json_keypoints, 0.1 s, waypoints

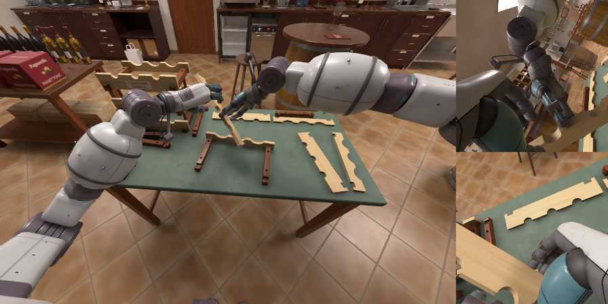R 753 57 192, -21 78 -59, 73 -28 -63, 60, tips 21 17 153, 30 97 155, 6 97 154. L 730 115 255, 72 -26 -64, -23 79 -57, 42, tips 22 -27 154, 30 -90 154, 6 -90 155. Base. Head 5 50. Camera 211 7 593, 64 5 -77, 8 -100 0
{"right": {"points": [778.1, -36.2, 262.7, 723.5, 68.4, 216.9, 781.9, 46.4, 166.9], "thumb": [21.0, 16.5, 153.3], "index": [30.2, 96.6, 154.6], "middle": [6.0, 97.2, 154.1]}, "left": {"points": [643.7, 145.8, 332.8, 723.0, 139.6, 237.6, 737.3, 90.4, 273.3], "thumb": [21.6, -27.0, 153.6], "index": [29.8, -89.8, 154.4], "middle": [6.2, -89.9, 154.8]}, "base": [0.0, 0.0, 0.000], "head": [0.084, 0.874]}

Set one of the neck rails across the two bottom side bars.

{"right": {"points": [778.3, -37.3, 263.0, 729.2, 65.3, 212.6, 776.8, 47.4, 171.9], "thumb": [23.1, 46.9, 148.2], "index": [29.1, 78.0, 151.5], "middle": [5.6, 87.7, 152.1]}, "left": {"points": [647.7, 144.6, 328.4, 728.2, 134.7, 235.9, 740.4, 92.0, 267.0], "thumb": [21.6, -32.5, 153.6], "index": [29.8, -86.3, 154.4], "middle": [6.2, -84.9, 154.8]}, "base": [-0.3, 0.2, 0.001], "head": [0.069, 0.864]}
